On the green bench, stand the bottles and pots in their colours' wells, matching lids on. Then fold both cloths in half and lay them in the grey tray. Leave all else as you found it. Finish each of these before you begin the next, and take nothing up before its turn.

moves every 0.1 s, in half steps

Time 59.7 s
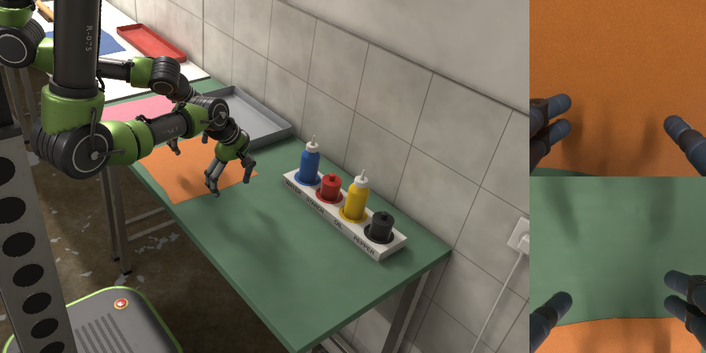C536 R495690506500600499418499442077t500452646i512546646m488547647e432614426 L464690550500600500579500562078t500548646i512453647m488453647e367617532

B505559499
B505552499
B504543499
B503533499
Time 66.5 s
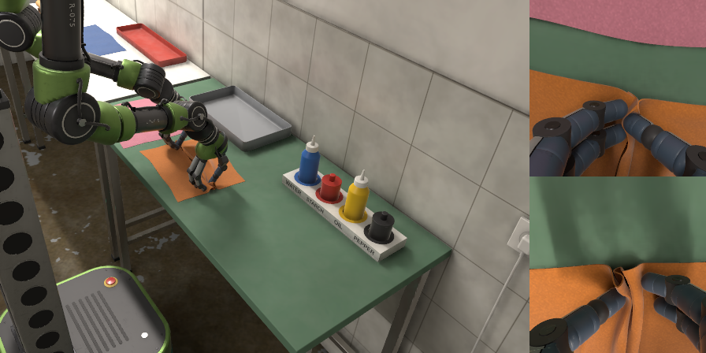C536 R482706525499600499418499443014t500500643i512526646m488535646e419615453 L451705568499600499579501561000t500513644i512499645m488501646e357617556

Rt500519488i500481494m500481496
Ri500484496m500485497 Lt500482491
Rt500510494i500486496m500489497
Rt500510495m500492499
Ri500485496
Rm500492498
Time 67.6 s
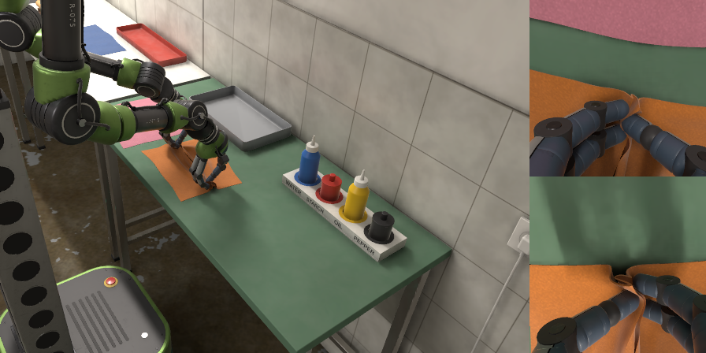C536 R482704525499600499418499443000t500508640i512520646m488524645e419615452 L451704569499600499579501561000t500512644i512500645m488501646e357617556

R497444497 L499448498
R497444497 L497446500
R500454497 L496458501
L497474503
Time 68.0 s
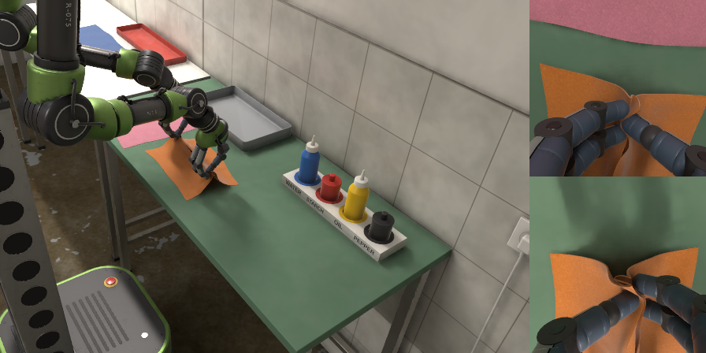C536 R482696524499600499418499443000t500508640i512520646m488523645e417614450 L451696569499600499579501561000t500512644i512501645m488501646e354617555

L498490501
hold
hold
hold
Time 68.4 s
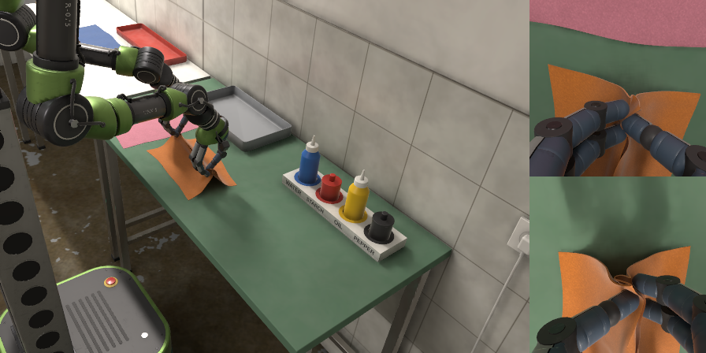C536 R482694524499600499418499443000t500508640i512520646m488523645e417614449 L451694569499600499579501561000t500512644i512501645m488501646e354617555

R498472501 L498472501502500499500
R501442507 L502442506
R508408522502498499500 L512408516
R517390538 L521390533
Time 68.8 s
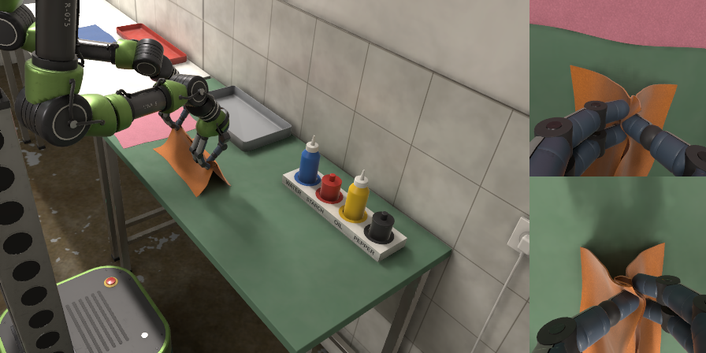C536 R483686526500600499418499442000t500508640i512520646m488523645e417614449 L452686570500600500579500561000t500512644i512501645m488501646e353617555

R529386560502500499500 L533386553502498499500
R539396578503500497500 L543396574502498496500
R551414594505500493500 L551414591505496493500
R557430604508498488500 L554430601509494489500
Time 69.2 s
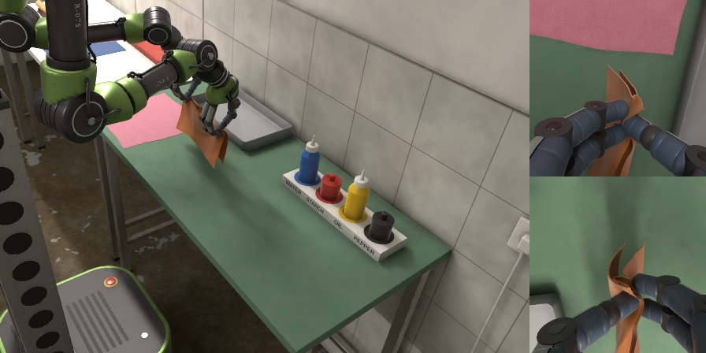C536 R488670536501600501418501442000t500508640i512520646m488523645e424616457 L457670579502600500579498562000t500512644i512501645m488501646e359617555

R561446612511498485500 L557446607512490484500
R561458614513496481500 L558460611514488480500
R562470616516496478500 L558472614516488478500
R563482617517496477500 L558482614516486478500
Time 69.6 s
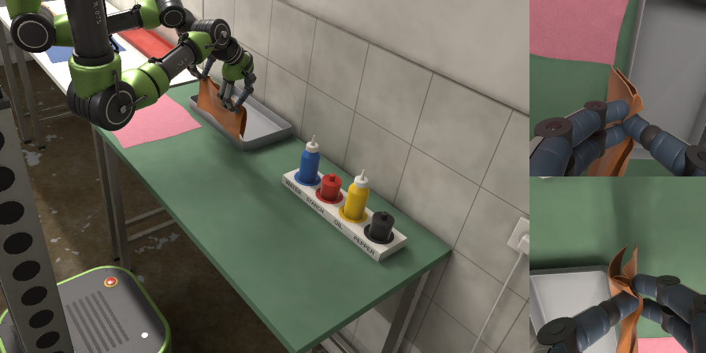C536 R501660558512599508420514441000t500508640i512520646m488523645e433617471 L469661601512599508573486566000t500512643i512501645m488501646e368617557

R562494619518496479500 L559492613516486476500
R565502619518496479500 L561502614516486476500
R563512617517496477500 L561512614516486476500
R563520617517498477500 L559522613516488476500
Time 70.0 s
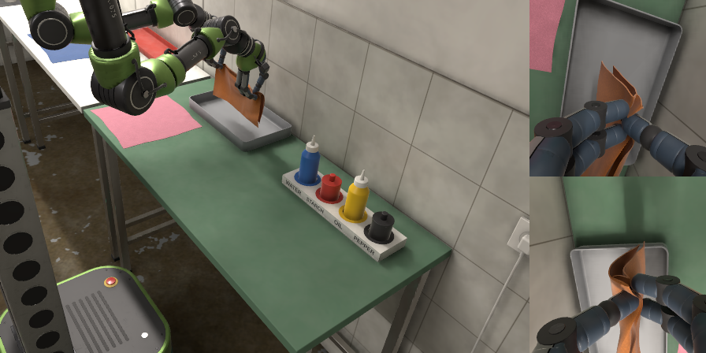C536 R512660579524595518424530442000t500508640i512520646m488523645e441615484 L480660621524595518565470570000t500512643i512500645m488501646e377616562

R562534616517498480500 L559534610513488478500
R559544610514498482500 L555544606513490481500
R549554592511498488500 L548552591508494488500
R538556570 L538558570
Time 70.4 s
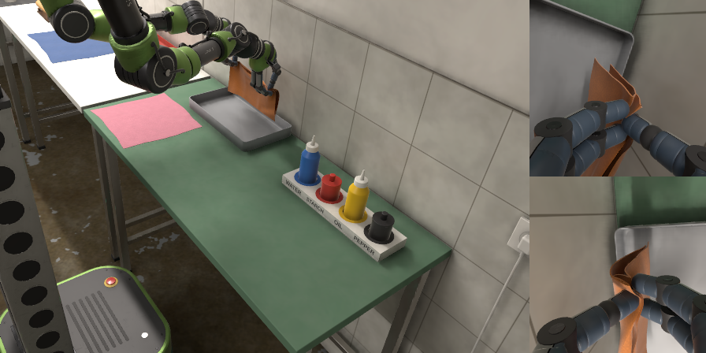C536 R523667598534591525429542444000t500508640i512520646m488523645e450610500 L490667640533591526557459571000t500512643i512500645m488501646e388614569

R521550542 L524548543502500496500
R509538519 L509538519
R492532497 L492530497
R479532482 L477534483
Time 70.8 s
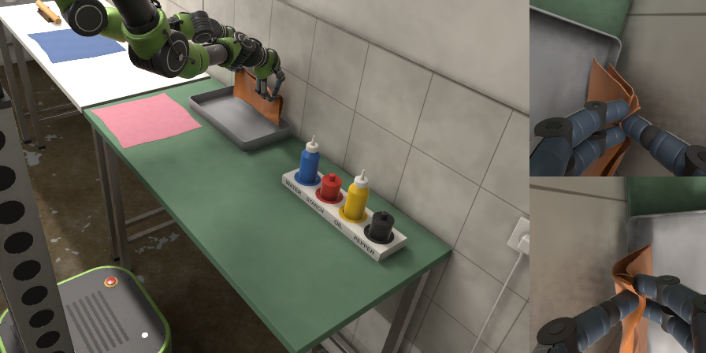C536 R526675604534590526429543444000t500508640i512520646m488523645e454606507 L493675646535590527556457571000t500512643i512500645m488501646e393611573

R465544469498498501500 L464544471498500501500
R457554463497500505500 L456554465497500505500
R454560460491500514500 L453558461491500514500
R454560460484500522500 L451560463484500522500
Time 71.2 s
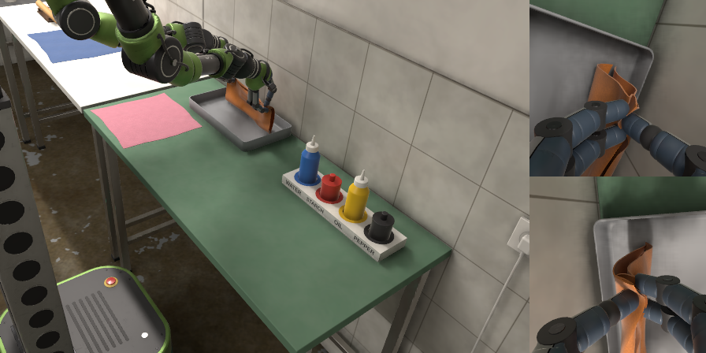C536 R519684599532592525428540443000t500508640i512520646m488523645e451608504 L487684641532591525557461572000t500512643i512500645m488501646e388613571

R456560462477500528500 L454560463477500528500
R454560463474500534500 L454560463475500532500
R457556466475500530500 L457556466475500530500
R461550468481500524500 L460550469481500524500
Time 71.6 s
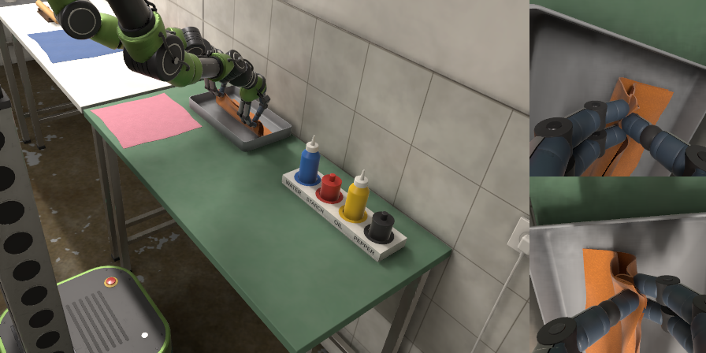C536 R512694593515598511423519439000t500508640i512520646m488523645e452607506 L478695634515598512562481576000t500512643i512500645m488501646e390613571

R468540472489500515500 L468538475488500516500
R477526480494500508500 L476526481
R487512488 L487512488
hold
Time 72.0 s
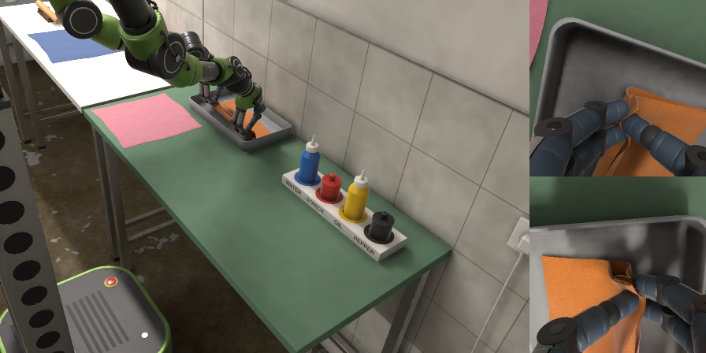C536 R507700589508599506422510438000t500508640i512520646m488523645e452606507 L474700631508599507563490577000t500512643i512501645m488501645e390612572

R497500497
hold
hold
hold
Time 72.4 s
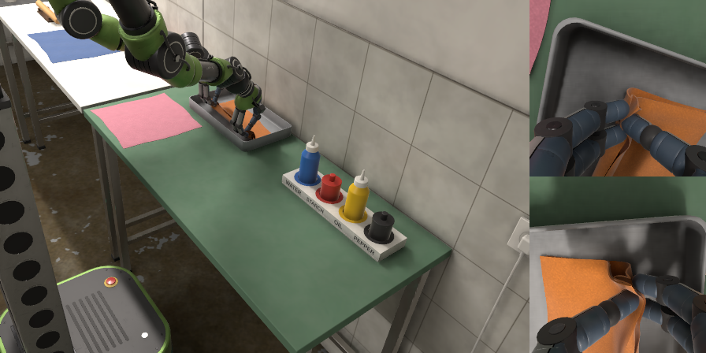C536 R507701589508599506422510438000t500508640i512520646m488523645e452606507 L474701631508599507563490577000t500512643i512501645m488501645e390612571

hold
L500498497
R499496496
L500498497
hold
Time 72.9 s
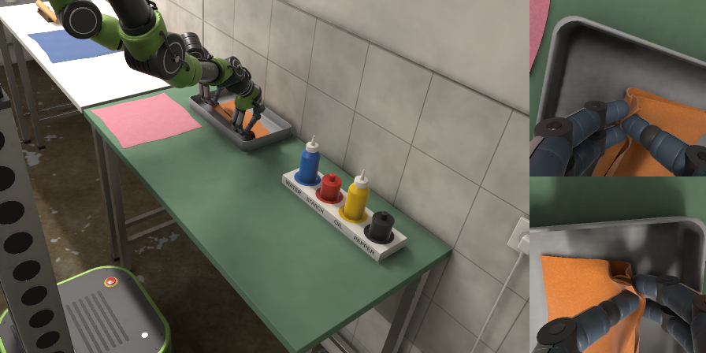C536 R507700588508599506422510438000t500508640i512520646m488523645e452607506 L474701631508599507563490577000t500512643i512501645m488501645e390612571

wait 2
R497500497t500507495i500485495m500492498 L497498497t500485493i500509494m500512493
R496498495t500491502i500493498m500496500 L496498495t500496498i500496499m500497498
R493498492t500474505i500502500m500500501 L493496492t500509501i500483501m500485501
R491494492t500469505i500506500m500502501 L491494492t500515502i500476502m500479501
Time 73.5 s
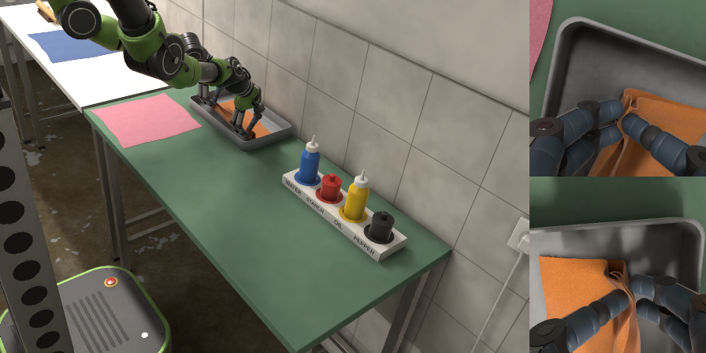C536 R506700588508599506422510438009t500494643i512518645m488522645e452607506 L473700630508599507563490577004t500514643i512492645m488494645e390613571

R487490488t500473503i500508501 L487488488t500517503i500477502m500478501
R482480486t500485501 L482480486t500509502i500486501m500484501
R479468482i500502501 L479468482i500495500
R473456478 L473458478i500497500
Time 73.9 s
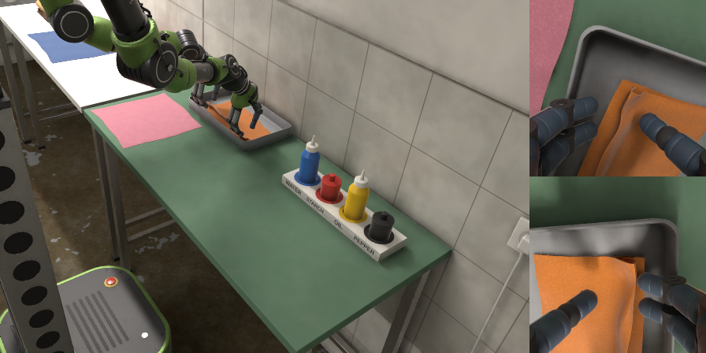C536 R503697586508599506422510438034t500474645i512525646m488524646e449610501 L470697628508599507563489577034t500527646i512475646m488476646e385614568

R470440475 L472440477i500499500
R465430469 L465430472
R442438449498502504500 L443438454497504503500
R414456426495506507500 L418456431495508507500
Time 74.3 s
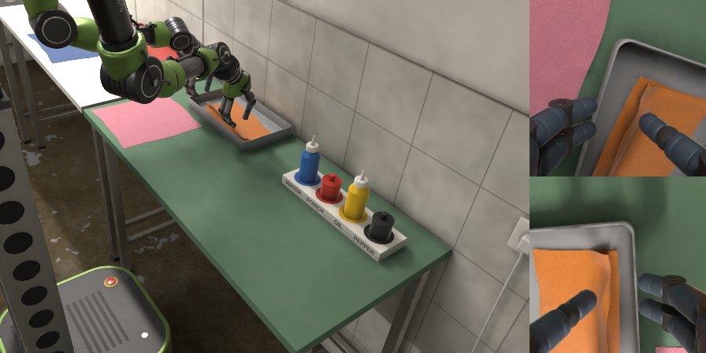C536 R496686580507600506421509439034t500474645i512525647m488524646e443614491 L463686622508600506564490576035t500527646i512475646m488475647e376616563

R390480408494510508500 L398480414494512511500
R383498400494512508500 L391496406494514511500
R383514400495512510500 L390510408492516509500
R391522406495510510500 L398520414492514509500
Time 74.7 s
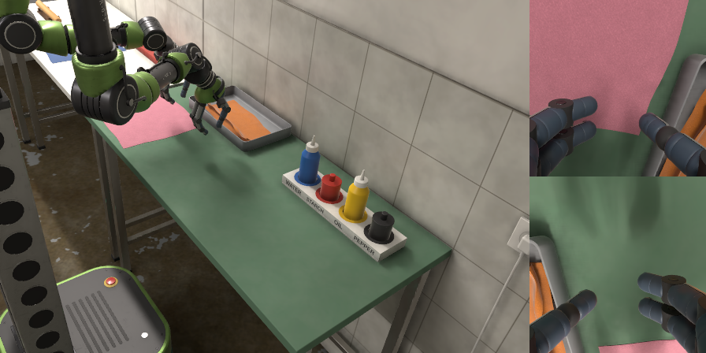C536 R476686563503600502417504444034t500474645i512525647m488524646e433617473 L444686606503600502571497571035t500527646i512475646m488475647e358617552

R414528426494508508500 L421526434494512508500
R444528451 L448528455
R470520475 L473520476
hold
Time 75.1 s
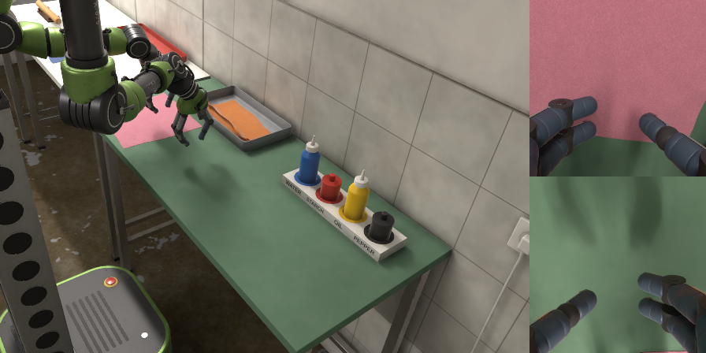C536 R466690555500600500416500446034t500474645i512525647m488524646e430617463 L435690599500600500574500568035t500527646i512475646m488475647e349616547

L497502497
hold
hold
hold
B499507500
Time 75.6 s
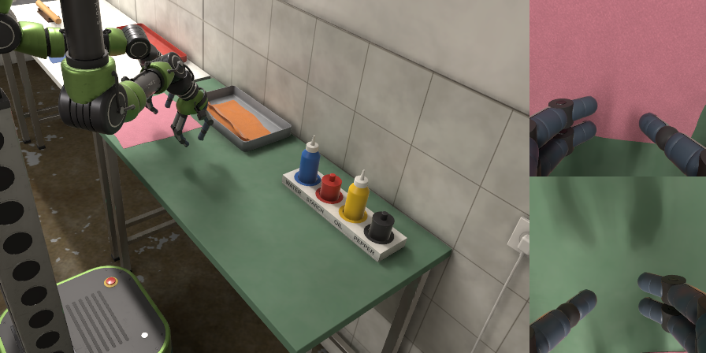C536 R466690555500600500416500446034t500474645i512525647m488524646e430617463 L435690599500600500573501568035t500527646i512475646m488475647e348616547

B497519500
B495534501
B493546501
B492555501
